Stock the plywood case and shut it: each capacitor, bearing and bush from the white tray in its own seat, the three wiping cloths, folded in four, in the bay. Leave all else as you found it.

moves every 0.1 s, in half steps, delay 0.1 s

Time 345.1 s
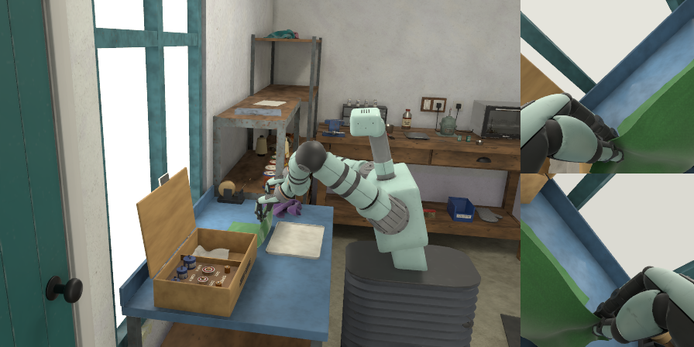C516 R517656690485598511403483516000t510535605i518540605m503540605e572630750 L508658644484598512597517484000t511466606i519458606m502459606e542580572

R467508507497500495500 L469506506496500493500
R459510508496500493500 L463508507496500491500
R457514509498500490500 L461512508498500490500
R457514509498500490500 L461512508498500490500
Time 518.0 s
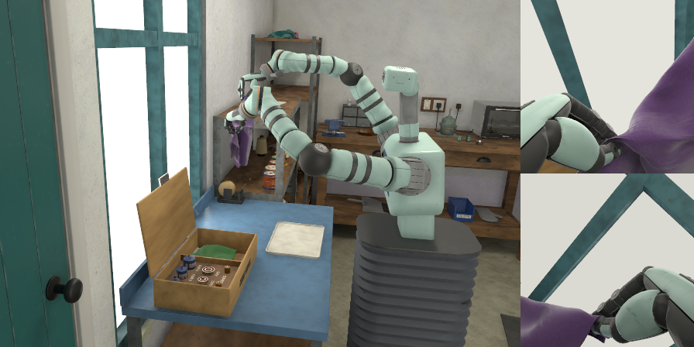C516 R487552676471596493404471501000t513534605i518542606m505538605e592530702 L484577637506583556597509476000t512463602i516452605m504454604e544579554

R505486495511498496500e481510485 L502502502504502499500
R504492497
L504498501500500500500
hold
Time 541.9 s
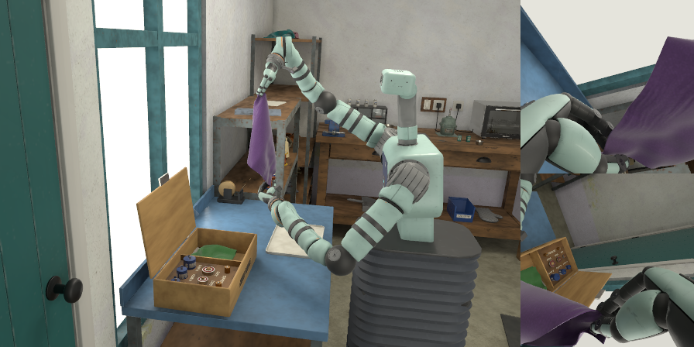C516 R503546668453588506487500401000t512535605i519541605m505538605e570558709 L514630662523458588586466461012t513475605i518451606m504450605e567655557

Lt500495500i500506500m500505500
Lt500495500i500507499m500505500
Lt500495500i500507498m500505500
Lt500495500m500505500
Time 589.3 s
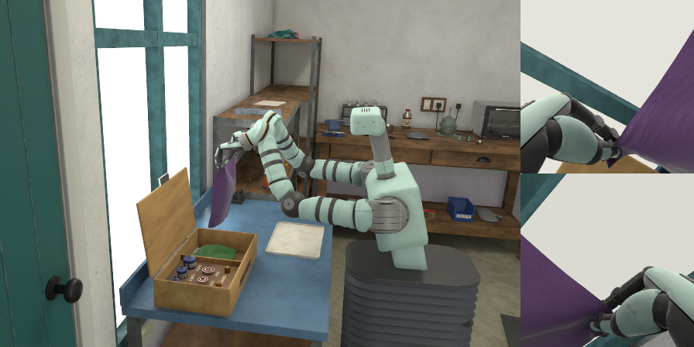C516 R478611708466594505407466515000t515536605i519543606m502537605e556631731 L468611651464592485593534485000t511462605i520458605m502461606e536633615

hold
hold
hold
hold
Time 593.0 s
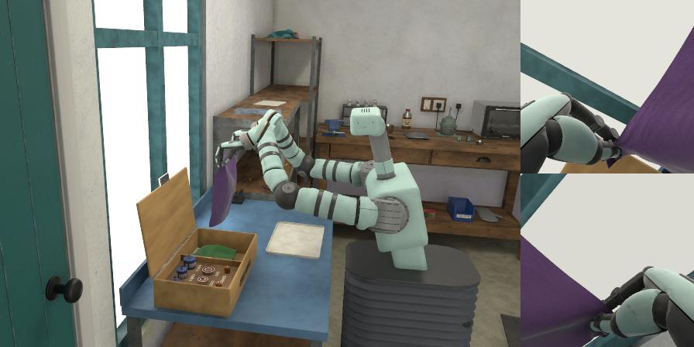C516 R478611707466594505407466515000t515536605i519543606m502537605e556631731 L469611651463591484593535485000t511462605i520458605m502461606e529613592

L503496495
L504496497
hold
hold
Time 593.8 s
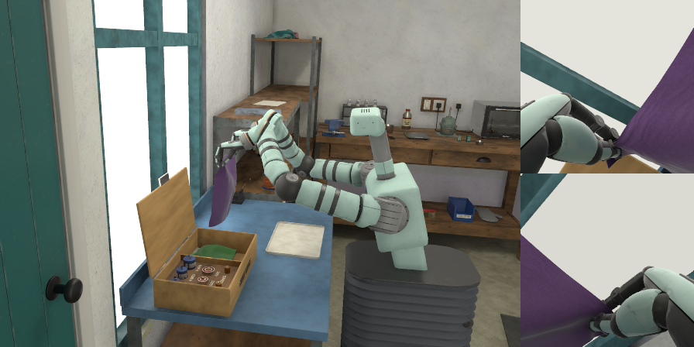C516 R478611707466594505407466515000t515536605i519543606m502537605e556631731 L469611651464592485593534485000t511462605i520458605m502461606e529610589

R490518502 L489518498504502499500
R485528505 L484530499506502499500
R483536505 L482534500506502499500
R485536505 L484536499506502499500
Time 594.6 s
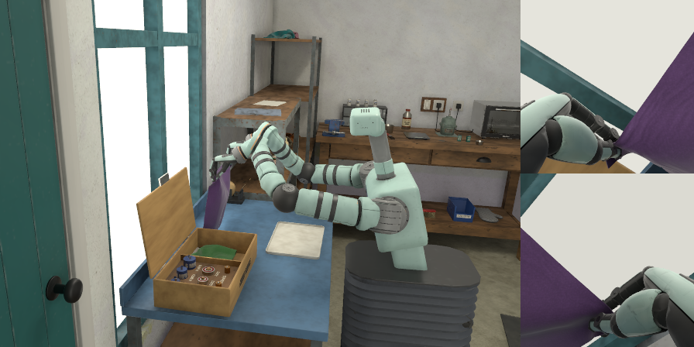C516 R474625709466594506407466515000t515536605i519543606m502537605e559640733 L464625651465593491593534485000t511462605i520458605m502461606e528619586

R532518496500500498500 L533518493502500498500e498512480
R539514492499500496500 L539514492501500496500
R543512489499500496500 L543512491499500496500
R545512489499500496500 L545512489499500496500
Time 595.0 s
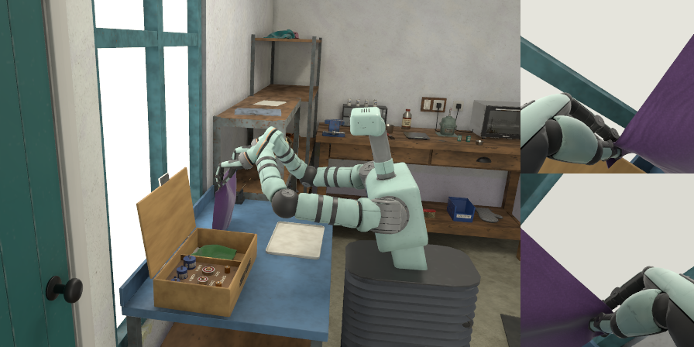C516 R482630708467594505407467515000t515536605i519543606m502537605e562645736 L472629650466594492593532485000t511462605i520458605m502461606e527621581

R543512491501500496500 L545512489499500496500
R543514491501500494500 L543514491499500494500
R541518492499500494500 L541518492
R539520492 L539520492499500496500
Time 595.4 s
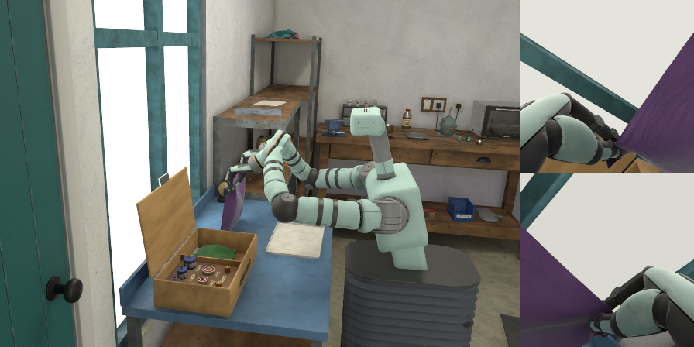C516 R491634707471595505406470515000t515536605i519543606m502537605e566648740 L481633648469595492594530484000t511462605i520458605m502461606e527623578

R537522493499500496500 L537524493499500494500
R535526493499500494500 L535526493499498494500
R533528491499500494500 L533528493499498494500
R531530494499500494500 L531532494
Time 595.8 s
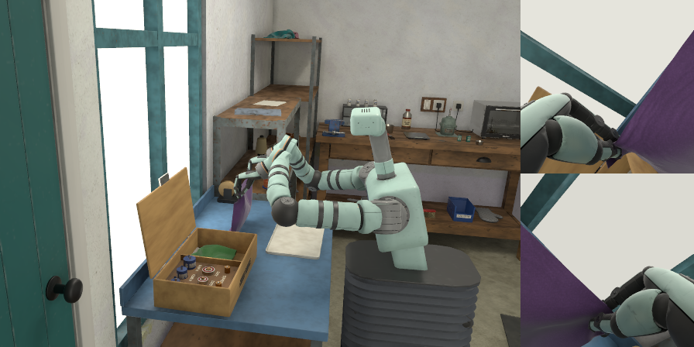C516 R498640706473596505405473516000t515536605i519543606m502537605e570652743 L489640647472596491595526485000t511462605i520458605m502461606e527626576

R529532494499500494500 L529534492499500496500
R529534492499500494500 L529534492499500494500
R527534493 L529534494499500494500
R527534495499500496500 L527534495499500494500
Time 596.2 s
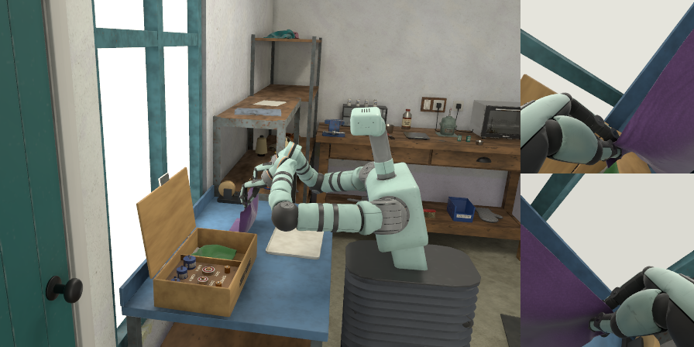C516 R504648704477597504404476516000t515536605i519543606m502537605e574656745 L495648646475596490596523484000t511462604i520458605m502461606e527629573

R527534495499500494500e516526501 L526534495499500494500
R526536495499500494500 L526536495
R523534493499500494500 L526534495499500496500
R521530494 L523530493501500494500
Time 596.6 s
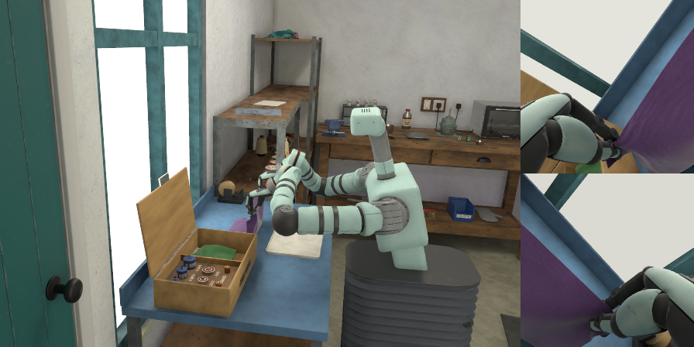C516 R510657704480598503403480516000t515536605i519543606m502537605e579661746 L500657645478597489597520484000t511462604i520458605m502461606e527632572

R520524496501500496500 L519524494
R514516497 L514516497499500496500
R509510496 L510510498
L505504497
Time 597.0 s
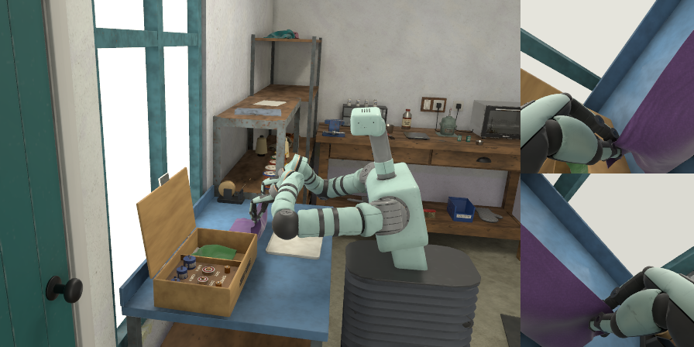C516 R513662703482598503403482516000t515536605i519543606m502537605e581663747 L503661645481598489597517484000t511462604i520458605m502461606e527634572

hold
hold
hold
hold
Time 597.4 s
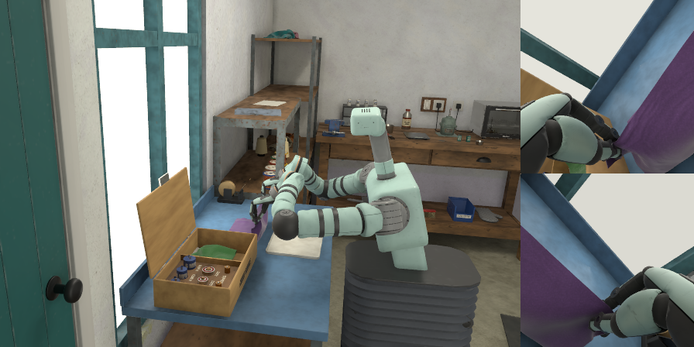C516 R513662703482598503403482516000t515536605i519543606m502537605e581663747 L503662645481598489597517484000t511462604i520458605m502461606e527634571

L502496500
hold
L502496500
L502496500
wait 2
R494500501499500496500 L492500500500500498500
R484504503499500494500 L482502502501500496500
R474508503498500492500 L472506502500500492500
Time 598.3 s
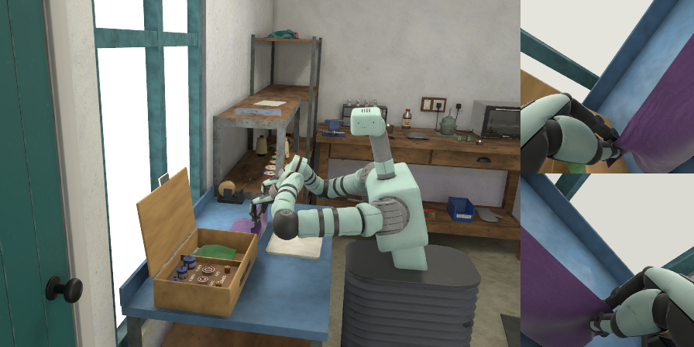C516 R512662704484599503403484516000t515536605i519544606m502537605e581663747 L501662645483598489597516484000t511462604i520458605m502461606e527635572

R468510504498500490500 L464510503500500490500
R469512506498500488500 L462512503500500490500
R469512506498500488500 L464514503500500490500
R469514506498500490500 L466516503502500489500
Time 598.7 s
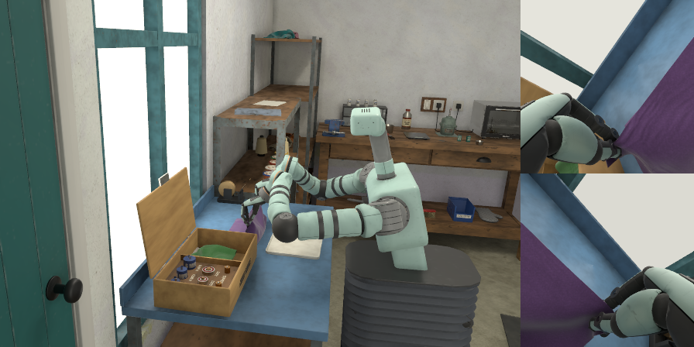C516 R505666705493600501402493516000t515536605i519544606m502537605e577662744 L493665646490599489598508484000t511462604i520458605m502461606e527638574

R471516506498500490500 L466516503502500491500
R471518506498500490500 L466518503500500492500
R473520505498500490500e481508477 L466520503500500490500
R473520505498500492500 L468522504500500490500
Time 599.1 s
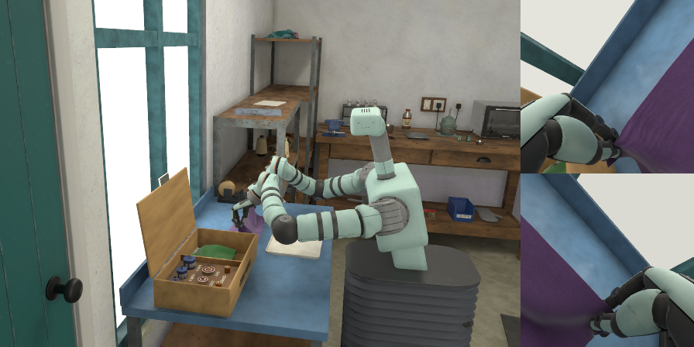C516 R498670707501600500401501516000t515536605i519544606m502537605e573662740 L485670647499599489599500484000t511462604i520458605m502461606e528640577

R473522505498502492500 L470522502500500492500
R474524503498500492500 L472524503500500492500
R476524503498500492500 L472526502500500492500
R478524502498500492500 L472526503502500491500
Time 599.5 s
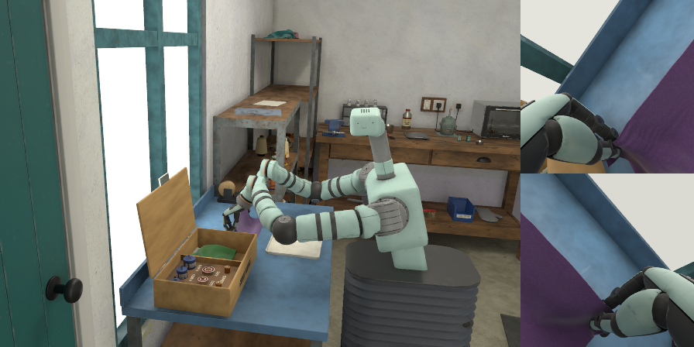C516 R491676708508600498402508516000t515537605i519544606m502537605e570663736 L478676648506599489598492484000t511462604i520458605m502461606e528642581

R478524504500500492500 L474526503502500491500
R480524504500500492500 L478524502501500494500
R484520501498500492500 L482520500501500494500
R488514500 L488516500501500494500
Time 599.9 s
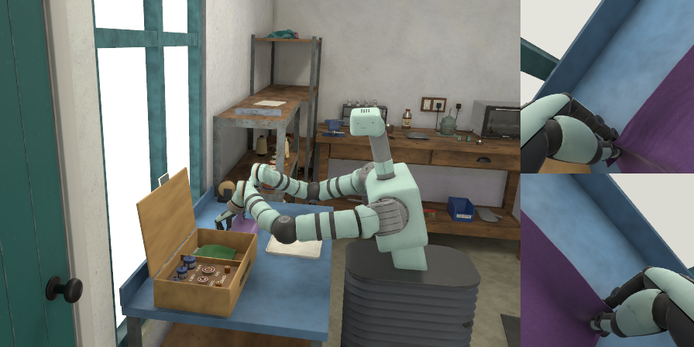C516 R487682709515599497403516516000t515537605i519544606m502537605e566662733 L473682649513599490598486484000t511462604i520458605m502461606e529644586

R494508499500500498500 L492510500
R498502498
hold
R502496500
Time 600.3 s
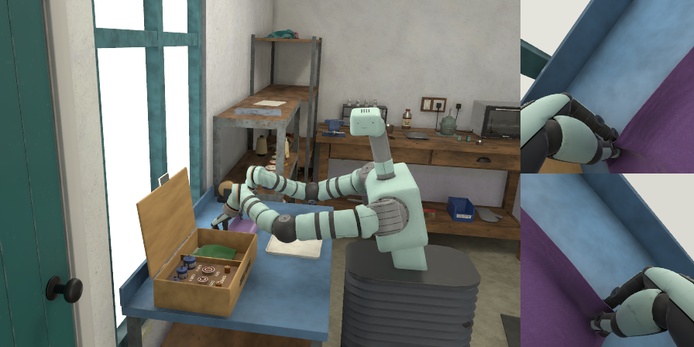C516 R485684709517598497403517516000t515537605i519544606m503537605e566662732 L471684649515598490597483484000t511462604i520458606m502461606e529644587

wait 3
R502496498t500519492i497487494m501497497 L501498496t504483493i496514494m502506496
Rt498505497i498498498m501506500 Lt503497498i498501499m501496499
Rt498488499i499510499m501520502 L501498496t502514500i498488500m501484500
R502496498t499481500i501516500m501520501 Lt502518500i498483500m501483500
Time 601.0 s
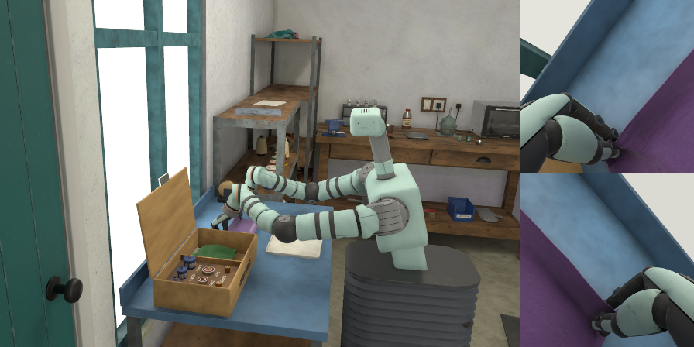C516 R485684709517598497403517516000t514538604i517547606m503540604e566662732 L471684649515598490597484484000t510462604i519458606m502458606e529644587

Rt498479500i501514499m501518500 Lt503521500i499481499m501484499
Rt499487500i500508500 Lt501513500i499487498m502486498
Rt500496500m500503500 Lt500505500i499494499m502489498
Ri500499500
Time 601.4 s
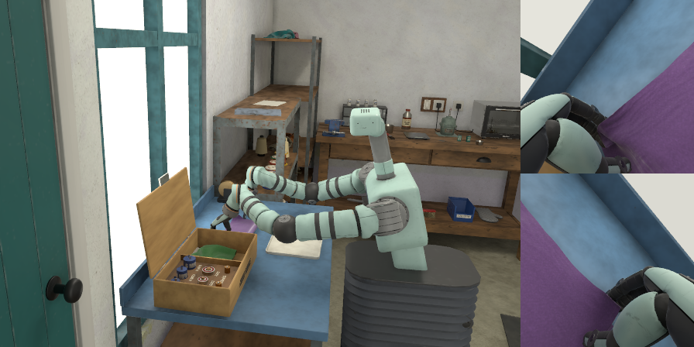C516 R485684709517598497403517516029t513518604i518561605m504560605e566662732 L470684649515598490597484484030t513482604i518438605m504440604e529644587

hold
R502494498 L504494497t500499500i500502500m500498501
R500484500 L502486498m500500501
R498472502t500499500i500501500m500501500 L498476500502502500500t500497499i500501500m499497501
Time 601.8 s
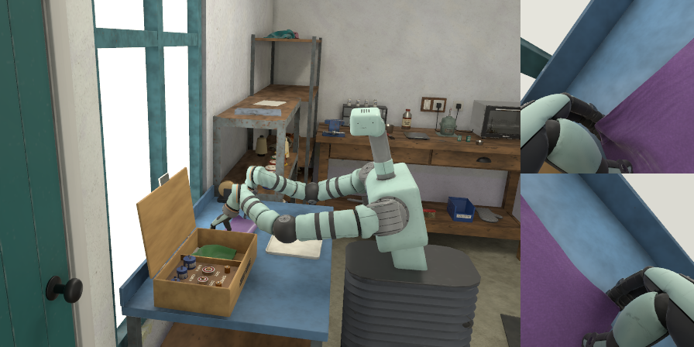C516 R485684709517598497403517516028t513519605i518560605m503560605e565661731 L471684648515598490597484484033t513481604i518437605m504435604e529643587

R499462504501500504500 L496468501502504502500t500501500i500499501m499498501
R499456506501500506500t500498500i500502500m500502500 L498460500502506502500t500501500m499501501
R502452508502500508500 L500458500503508504500t500497500i500502500m500502500
R504452511502500510500t500498500i500502500m500502500 L500460500503510504500t500495499i500504499
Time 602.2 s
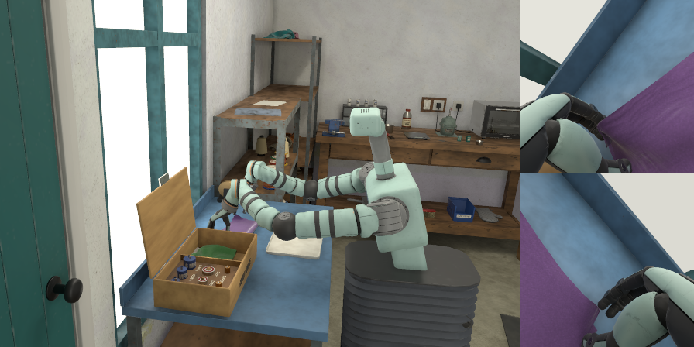C516 R484676710514599497402514516031t513518605i518561605m503561605e564658733 L469677649514599491597485480033t513481604i518437606m503434605e528640586

R507452513502500510500 L500458498505510505500t500497500i500502500m500501500
R507456513502500510500t500498500 L502460498505510505500t500504500i500499500m500501500
R506468509502500508500i500501500m500501500 L504472499503510504500t500507501i500497501
R505480503t500499500 L502482500502506502500i500497500
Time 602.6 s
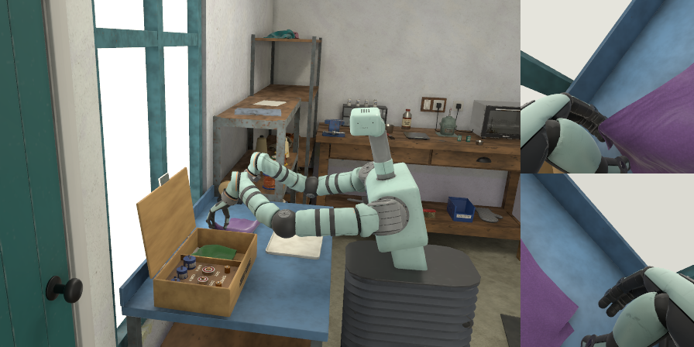C516 R484667713507600499402507516034t513516605i518563605m503563605e566655736 L469669649510599493595489472030t513480604i518439605m504436605e528638584

R502490502
L502494498
hold
hold
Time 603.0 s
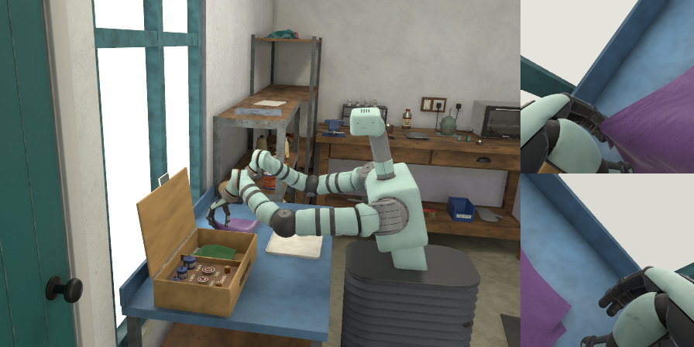C516 R484666714506600499401506516035t513515605i518563605m503563605e565655736 L469668649509599494595489471035t513484605i518437605m504436605e528638584

hold
L504504497
L504512497500502502500
L503518495502504502500
